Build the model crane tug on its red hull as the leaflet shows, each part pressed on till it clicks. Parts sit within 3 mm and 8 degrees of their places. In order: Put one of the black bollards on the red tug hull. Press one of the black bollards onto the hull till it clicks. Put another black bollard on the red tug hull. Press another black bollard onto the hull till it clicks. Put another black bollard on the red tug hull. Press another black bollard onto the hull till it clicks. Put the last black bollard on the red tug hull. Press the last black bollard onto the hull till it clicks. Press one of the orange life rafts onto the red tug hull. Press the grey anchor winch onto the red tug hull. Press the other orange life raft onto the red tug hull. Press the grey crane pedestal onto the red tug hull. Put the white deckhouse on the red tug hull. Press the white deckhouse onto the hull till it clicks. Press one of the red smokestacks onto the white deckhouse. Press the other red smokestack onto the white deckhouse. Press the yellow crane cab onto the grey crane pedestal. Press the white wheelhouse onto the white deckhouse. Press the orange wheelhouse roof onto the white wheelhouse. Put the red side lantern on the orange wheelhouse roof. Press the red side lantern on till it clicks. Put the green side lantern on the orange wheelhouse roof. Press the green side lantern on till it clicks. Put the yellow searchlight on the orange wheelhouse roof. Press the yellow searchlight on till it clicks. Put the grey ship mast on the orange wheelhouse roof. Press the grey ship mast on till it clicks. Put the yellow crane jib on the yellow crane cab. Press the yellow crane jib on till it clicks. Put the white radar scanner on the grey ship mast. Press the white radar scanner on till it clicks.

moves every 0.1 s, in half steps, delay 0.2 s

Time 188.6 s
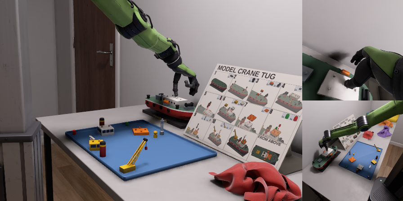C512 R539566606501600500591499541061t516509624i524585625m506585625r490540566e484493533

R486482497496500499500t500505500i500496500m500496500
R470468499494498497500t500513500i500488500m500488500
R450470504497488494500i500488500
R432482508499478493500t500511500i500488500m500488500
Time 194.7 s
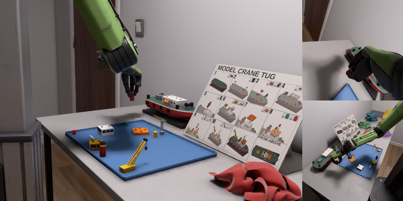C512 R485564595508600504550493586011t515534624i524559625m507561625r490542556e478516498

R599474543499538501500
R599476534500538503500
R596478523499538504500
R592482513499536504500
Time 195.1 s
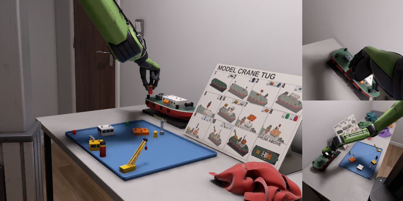C512 R504559606507600500570494571011t515534624i524559625m507561625r490542556e481509514

R578490507500530506500
R562496506501522504500
R535498502503512503500
R513498499
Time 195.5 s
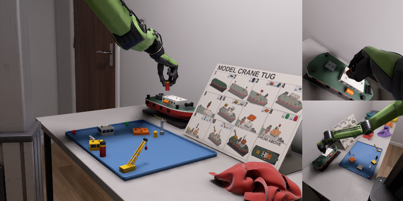C512 R522556611503600498586498551011t515534624i524559625m507561625r490542556e483500526

hold
R500498497
hold
R500500500500500500500
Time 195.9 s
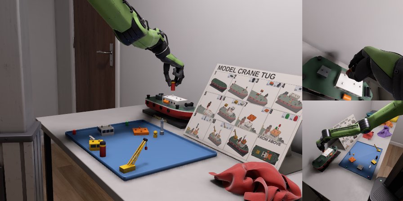C512 R527556611502600499589499546011t515534624i524559625m507561625r490542556e483498529

R500506500t503519493i498490497m499490496r500501500
R500518500t503522491i498489496m499488495
R500524500501498501500
R499522501501498501500
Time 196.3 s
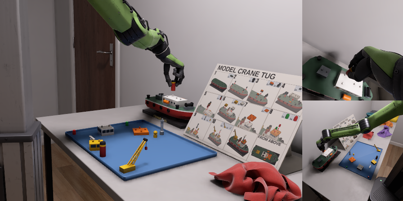C512 R527558611502600499589499546010t516534624i524558625m506560625r490543556e483498529

R499516501
R500512500t502515495i498492497m499491496
R500506500
R499502499500500500500m500492497
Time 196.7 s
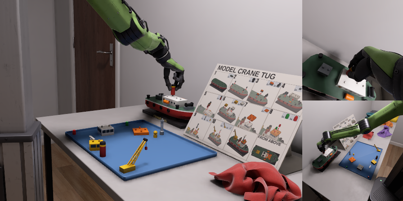C512 R527561611501600500588500547009t516535624i524558625m506561625r490543556e482498530

Rt501515495m500492497
hold
R500500500
hold
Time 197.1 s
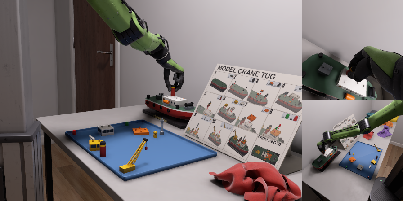C512 R527562611500600500588500547010t516534624i524558625m506560625r490543556e482498530

hold
R499506499t501518494m500491496
R500512497i498491497
R501516496
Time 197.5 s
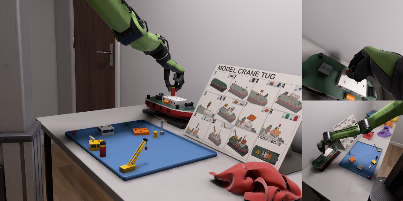C512 R527562611500600500588500547010t516534624i524558625m506560625r490543556e482498530

R500518494499500501500t501520493m499490496
R501524493499500501500t501522491i498489496m499489495
R500528492t502525490i497488495m499488495
R501528490t502526489i497488495m500487494
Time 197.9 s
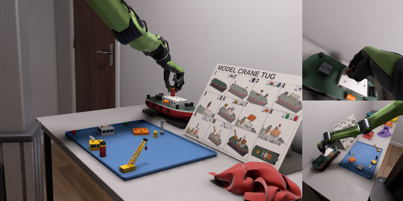C512 R527563611500600501588500547009t516534624i524558625m506560625r490543556e482498531

R501524490
R501510496
R501498499
R503496500497502500500
